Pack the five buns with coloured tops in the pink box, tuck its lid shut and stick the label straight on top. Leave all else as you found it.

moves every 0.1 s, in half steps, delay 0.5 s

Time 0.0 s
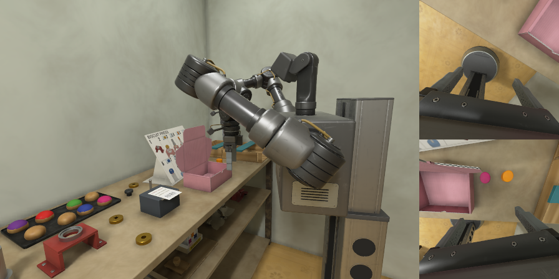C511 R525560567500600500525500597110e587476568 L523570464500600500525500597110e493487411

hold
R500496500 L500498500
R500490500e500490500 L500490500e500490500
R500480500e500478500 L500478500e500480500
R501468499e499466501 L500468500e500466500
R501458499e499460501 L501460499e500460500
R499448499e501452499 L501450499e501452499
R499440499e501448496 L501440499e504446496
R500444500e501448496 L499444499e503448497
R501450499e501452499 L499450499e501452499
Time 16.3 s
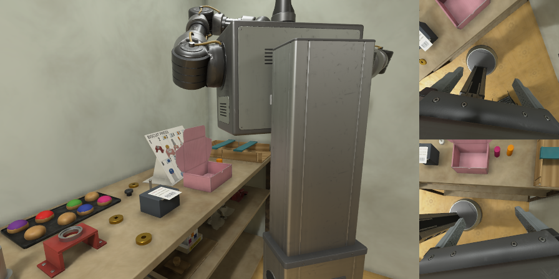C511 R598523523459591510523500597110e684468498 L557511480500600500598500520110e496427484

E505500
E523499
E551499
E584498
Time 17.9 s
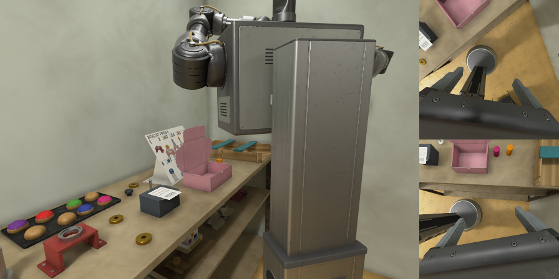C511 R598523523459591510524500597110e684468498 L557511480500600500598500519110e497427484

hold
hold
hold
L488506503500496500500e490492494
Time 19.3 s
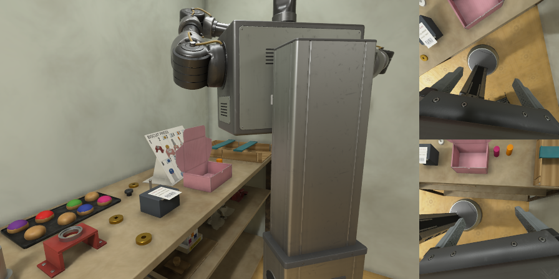C511 R598523523459591510524500597110e684468498 L544517483500600496595501532110e484429485

L383542507500468507500e420504466
L384540504502468508500e420514466
L384540501504466507495e414530465
L385540499505468509500e417532463
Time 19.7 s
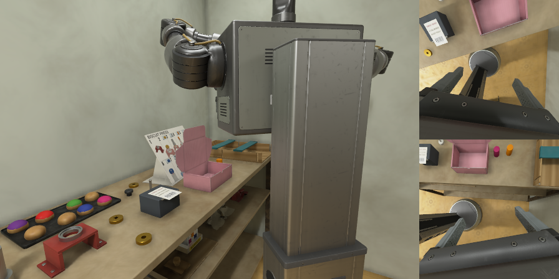C511 R598523523459591510524500597110e684468498 L522526487499600493586504551110e465437486

L383540495506468510491e420532459
L384540492508468509500e421534454
L384542490508468509495e424538450
L386542489508468509500e426538446
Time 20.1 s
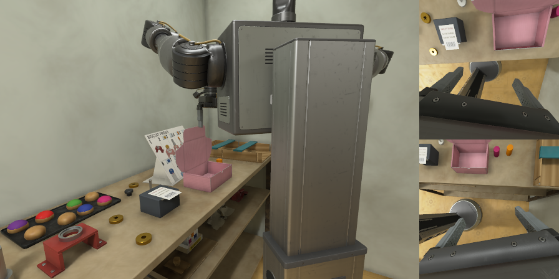C511 R598523523459591510524500597110e684468498 L500534488496600492573508568110e448440480

L387544486505470509496e431540443
L387546486507470508500e433542438
L389548485507470508496
L389548482505472509500
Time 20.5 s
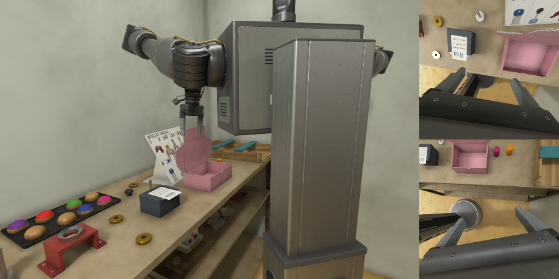C511 R598523523459591510524500597110e684468498 L478542487492600495556509582101e432446472

L388550480505472509495
L392550478505474509500
L393552477505474509496e460536437
L393554477504476507500
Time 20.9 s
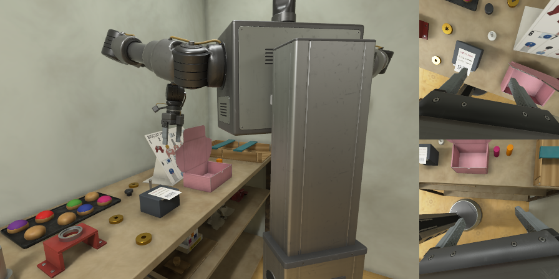C511 R598523523459591510524500597110e684468498 L456550485488599497537508592092e418454461

L396556478504478507495
L397558475504478507500
L400558476505478509496e476548444
L400562476505478509500e479558449
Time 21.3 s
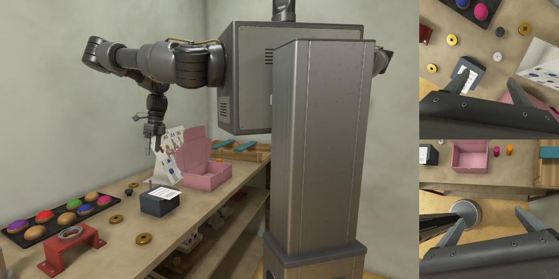C511 R598523523459591510524500597110e684468498 L435560481484599497519506598083e407463448

L404568476504478507500e483556456
L413572479503480505500e491550468
L430572484503484505500e496548481
L455558492503490505500e500534496
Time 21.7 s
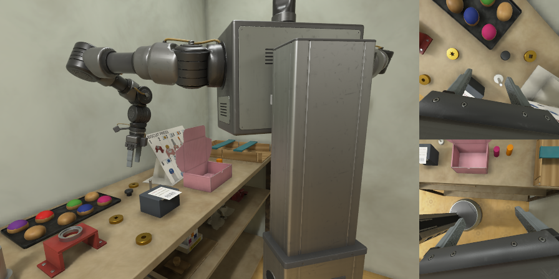C511 R598523523459591510524500597110e684468498 L414571477480598497503504600074e401471436

L478542494
L494520501
hold
hold
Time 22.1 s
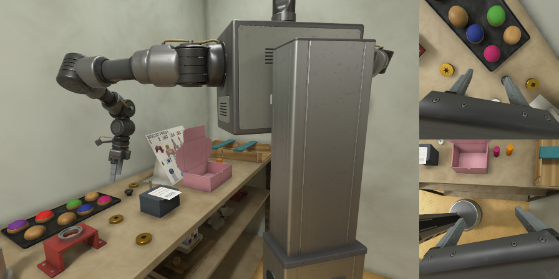C511 R598523523459591510524500597110e684468498 L396584472476597495488502599070e398481428

hold
hold
L494510501
L486520504500500500496
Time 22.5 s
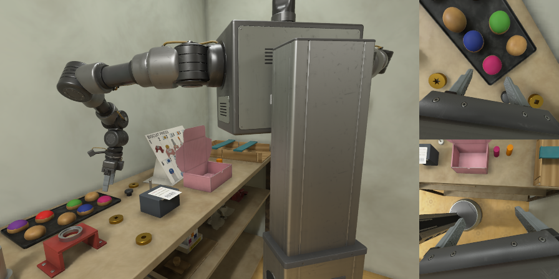C511 R598523523459591510524500597110e684468498 L389593470474596495483501599070e399486428

L478540506
L475554505500500500492
L476562503
L481558500502500499500
L487546498
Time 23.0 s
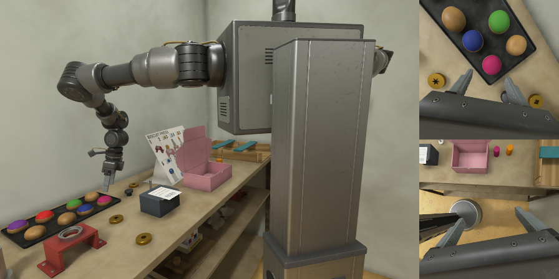C511 R598523523459591510524500597110e684468498 L389593470474596495484500599070e399486428

L493530497
L497514499
L500504500500500500497
L500500500
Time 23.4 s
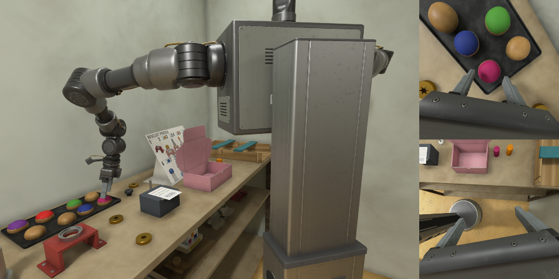C511 R598523523459591510524500597110e684468498 L385603471474596495483501599062e400491432

hold
L500500500500500500492
hold
hold
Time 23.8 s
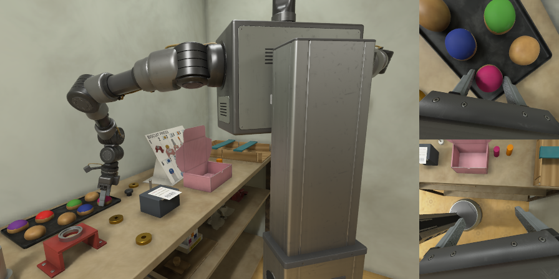C511 R598523523459591510524500597110e684468498 L383610471475597496483500599062e401495434

hold
hold
hold
L502486499
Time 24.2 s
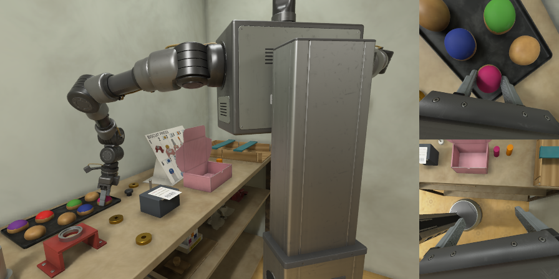C511 R598523523459591510524500597110e684468498 L383610471475597496483500599051e402495434

L503470501
L510440501
L518416503498502501500
L532398507498506501500
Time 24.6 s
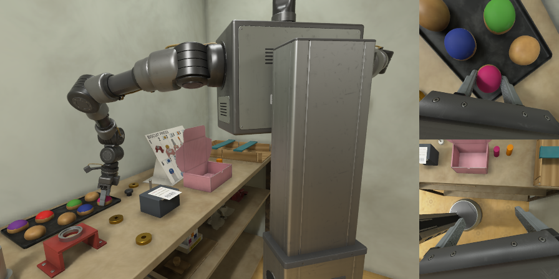C511 R598523523459591510524500597110e684468498 L383610471475597496483500599051e402495434

L545392508497508499500
L556392511496508500500
L563396512496508500500e499454505
L569398515496508500500
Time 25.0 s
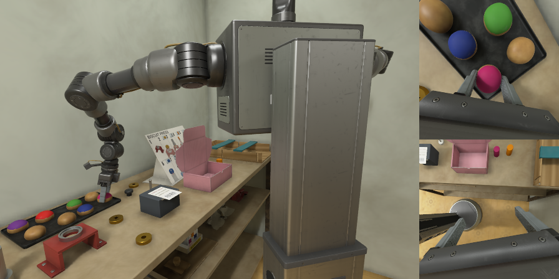C511 R598523523459591510524500597110e684468498 L383605471475597496483500599051e400492432

L572402515496510500500e509448527
L578408518496512500500e518438545
L586414519496512500500e523426554
L592424522495512499500e535418567
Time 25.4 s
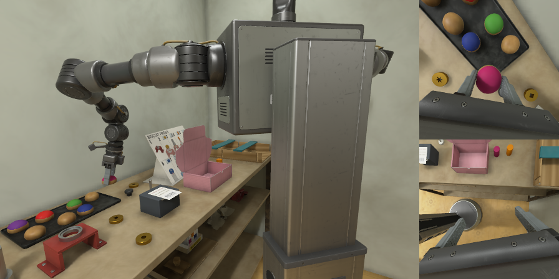C511 R598523523459591510524500597110e684468498 L391585472474597496488501599051e398483427

L600432527495514499500e546414577
L606444530496514498500e557422585
L613456533497516499500e557440585
L615474534499516498500e562458589
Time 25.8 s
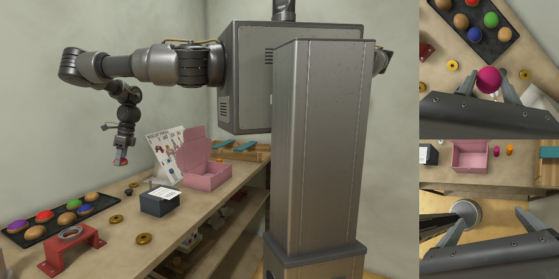C511 R598523523459591510524500597110e684468498 L405566476473596496495503600051e399473431

L619486539500518496500e568474590
L617498540500516496500e572482590
L617508540500516496500e579492590
L614514544502516496500
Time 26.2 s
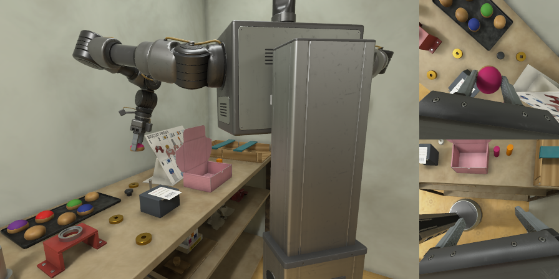C511 R598523523459591510524500597110e684468498 L423552481473596496504505600051e407458444

L614522544502518496500
L610526548502518496500
L608530552502518496500
L601534561502516496500
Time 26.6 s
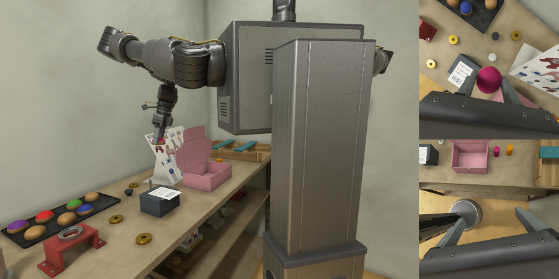C511 R598523523459591510524500597110e684468498 L445549488474597498515506599051e420451462

L595540567503518498500e590530558
L585544577503516498500e583536550
L573548584502516496500e578538542
L557554592502514496500
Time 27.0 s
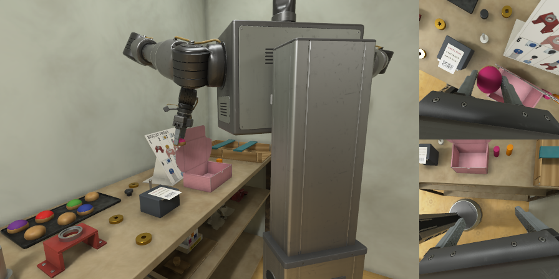C511 R598523523459591510524500597110e684468498 L467553496476597502526504596051e436453478

L539560598502514496500e554560528
L527566600502514499500e549568524
L518568596502512499500
L514574587502510499500
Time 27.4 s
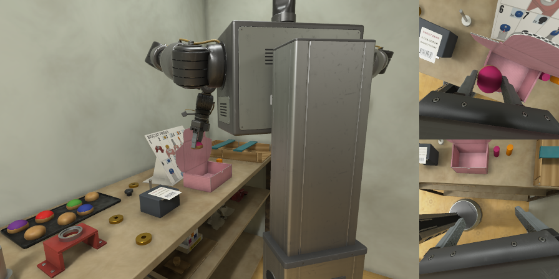C511 R598523523459591510524500597110e684468498 L486560509478597506537502593051e453459490

L510570571503508498500
L507560547502506499500
L501544525
L496524509
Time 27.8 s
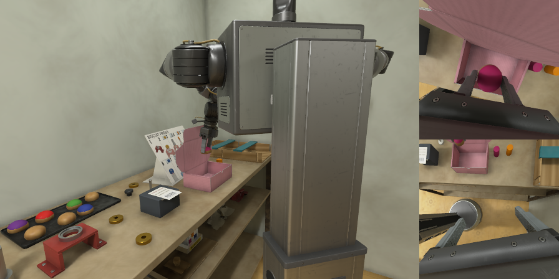C511 R598523523459591510524500597110e684468498 L495571527480598508545501589051e465470496

hold
hold
hold
hold
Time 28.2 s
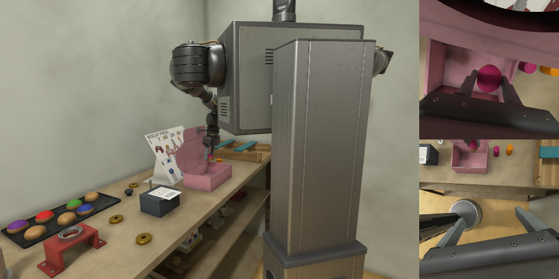C511 R598523523459591510524500597110e684468498 L498584542482598510550501587051e475482499

hold
hold
L499498498
hold
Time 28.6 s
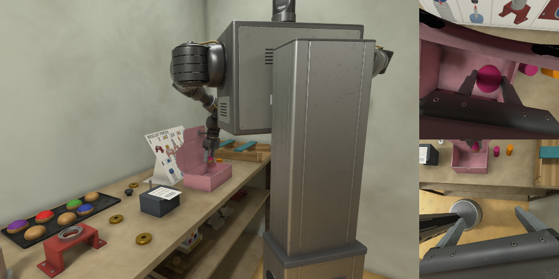C511 R598523523459591510524500597110e684468498 L498588543482598510550501586051e477484499

hold
L499500498
hold
hold
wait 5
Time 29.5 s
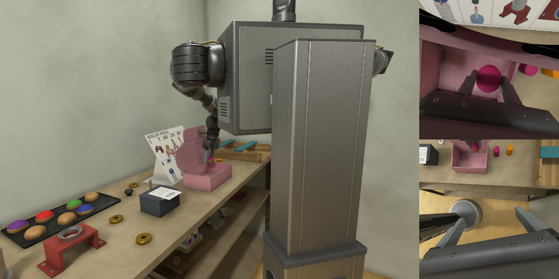C511 R598523523459591510524500597110e684468498 L497587542482598510550500586051e476484499

L501510502
L505522504
L508542505500502500500
L509558507
L506570506
L502570503
L501560502502500499500
L497546499
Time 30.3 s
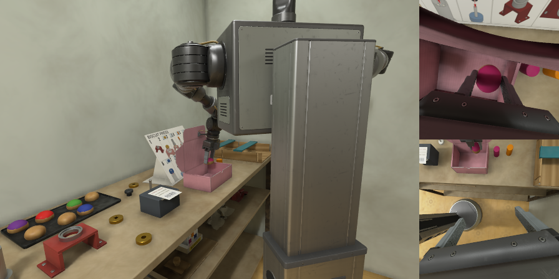C511 R598523523459591510524500597110e684468498 L498590543482598510550501586051e477486499

L498532501
L500522500500500500511
L502512499
hold
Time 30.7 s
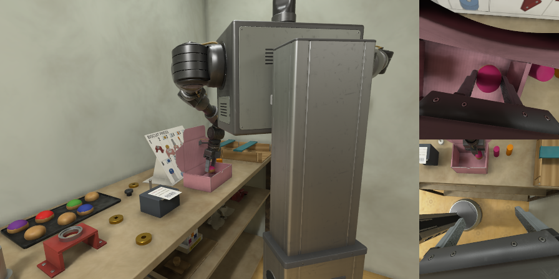C511 R598523523459591510524500597110e684468498 L499603544482598510551501586051e482496499

hold
hold
hold
L500488500
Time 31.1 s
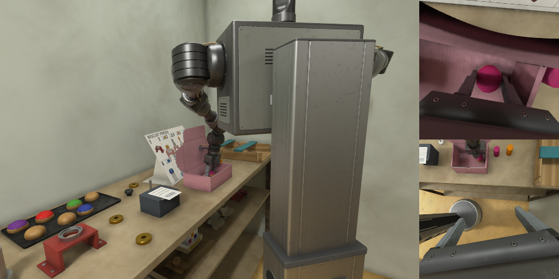C511 R598523523459591510524500597110e684468498 L499609544482598510551500586051e485502498

L500472500
L500448500
L501428497
L498412485500498500500
L496406470501494502500
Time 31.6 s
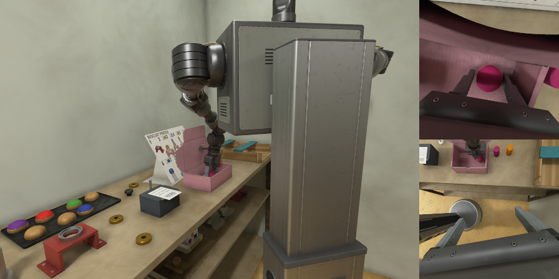C511 R598523523459591510524500597110e684468498 L499610544482598510551500586062e485502498

L490412443503490501500
L485424420503486501500
L480442400504482502500
L478456389504480502500
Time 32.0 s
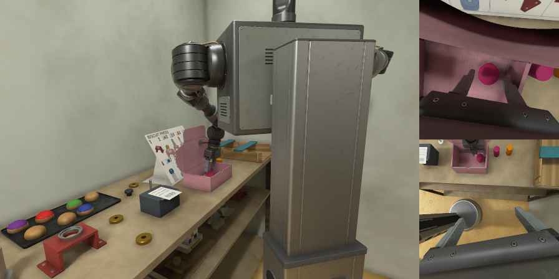C511 R598523523459591510524500597110e684468498 L499599544482598511551500586062e481495499

L476470386504478502500
L471478385504476502500
L461484388504474500500
L447486392504472500500e452478482
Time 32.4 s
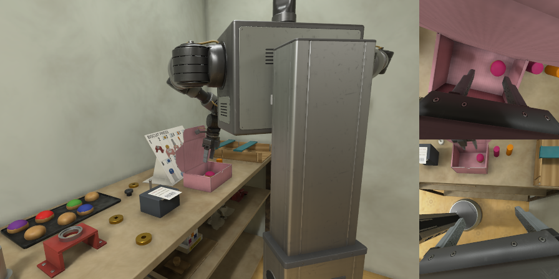C511 R598523523459591510524500597110e684468498 L497583532481597511545498589062e471481498

L434492400502468499500e445480477
L421496407501466497503e435488469
L410500419500464496500
L403500430500464496500
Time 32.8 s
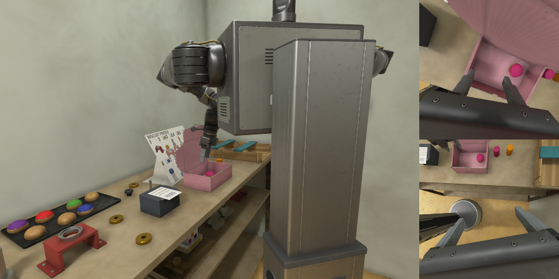C511 R598523523459591510524500597110e684468498 L492577511477597512531496595062e461475495

L395506441500462496500
L393508450499462494500
L388510457497462495500e382500396
L387510463497464495500e395496390
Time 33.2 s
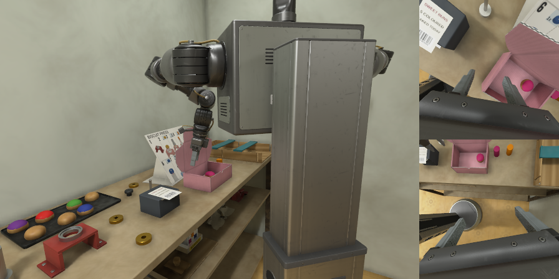C511 R598523523459591510524500597110e684468498 L480575492477597510511493599062e450472491

L387510467497466495500e405502384
L389510466497466495500e411518374
L387510467495466496500e428526380
L386512465495466496503e445520391
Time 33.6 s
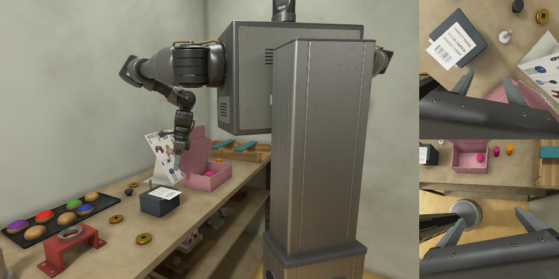C511 R598523523459591510524500597110e684468498 L460576481479598504486493599065e428473477

L386510468495466499500
L386508468496468500500
L387512467497470502500
L387510467497470502500e481520432
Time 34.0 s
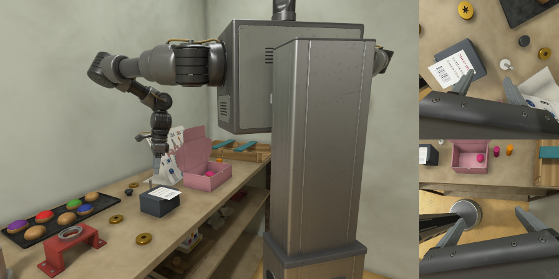C511 R598523523459591510524500597110e684467498 L438578474483598497463496593065e409474454

L387510467495472503500
L385512466494472506500
L388514469495474508500
L390522468495474508500
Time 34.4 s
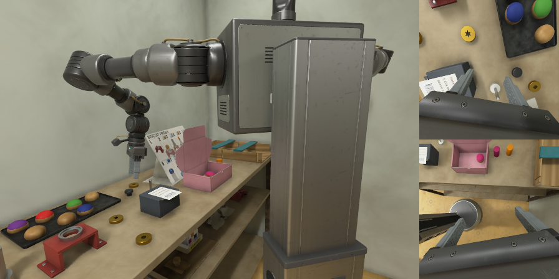C511 R598523523459591510524500597110e684467498 L416580467486598490444500583068e400477435

L402534472494478506500
L417542477496482505500e504532511
L447544485498490504500e504534511
L474536492499494503500e504530502
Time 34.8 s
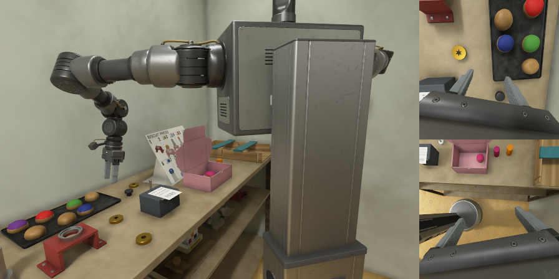C511 R598523523459591510524500597110e684468498 L397582462486598485431501572068e397480424

L493520500e503514505
hold
hold
L503500501
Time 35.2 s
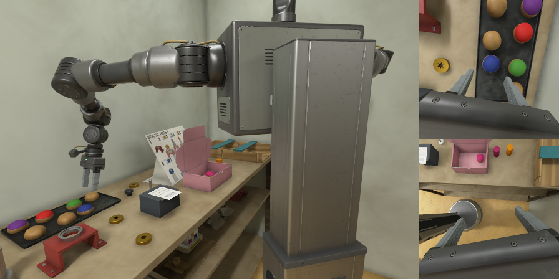C511 R598523523459591510524500597110e684468498 L376589456486597479420501559068e398484424

hold
hold
hold
L502500499
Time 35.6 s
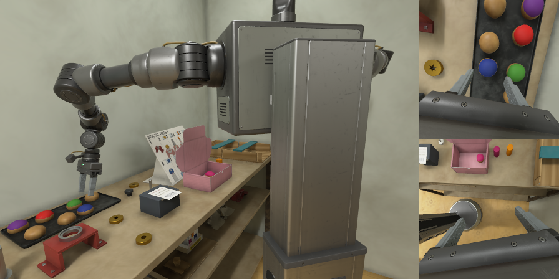C511 R598523523459591510524500597110e684468498 L374593455486597479419501558068e398488425

hold
hold
L500500500
hold
hold
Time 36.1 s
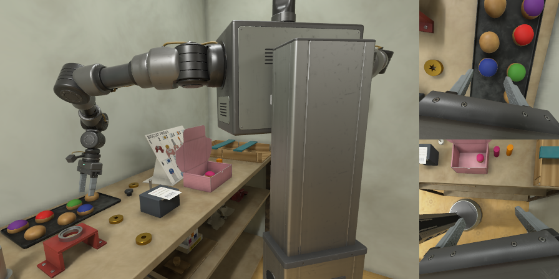C511 R598523523459591510524500597110e684468498 L374593455485597479419501558068e398488425

L499510498
L498524497
L494544494
L492560491500500500494
L491562489
L493556488501500502492
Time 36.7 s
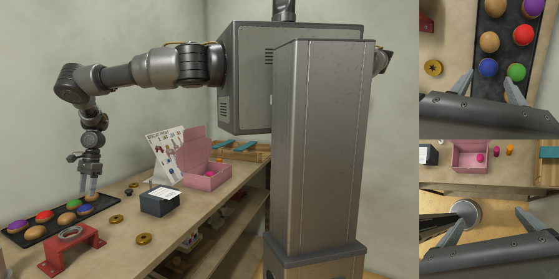C511 R598523523459591510524500597110e684468498 L374593455485597479419501558068e398488425

L492542491
L496530493
L499514498
hold
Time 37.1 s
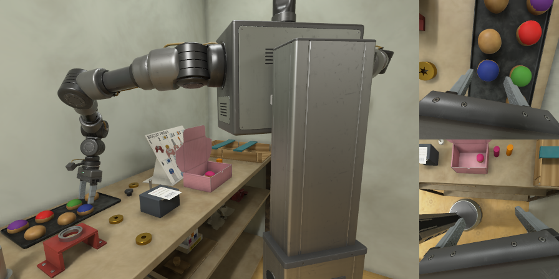C511 R598523523459591510524500597110e684468498 L373602454485597478419501558068e399492427

hold
L499500498500500500491
hold
hold
